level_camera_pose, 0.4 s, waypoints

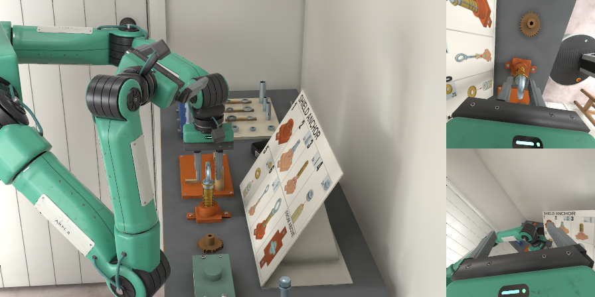R -87 497 1319, 45 7 89, 80 42 -43, 110. L -33 835 1508, 0 100 0, -100 0 -8, 34. Camera 951, 0 45 89, 100 0 0
R478624580545507589580542457110 L492709627500600500400500492034

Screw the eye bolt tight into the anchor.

L492705627500600499400500491034
